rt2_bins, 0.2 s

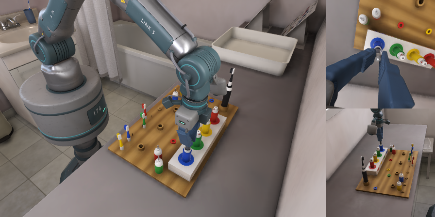R 633 -199 156, 1 5 -100, 30 95 5, 12. Camera 666 -603 616, -21 73 -65, 96 28 0

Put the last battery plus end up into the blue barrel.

0 128 129 124 128 128 128 254
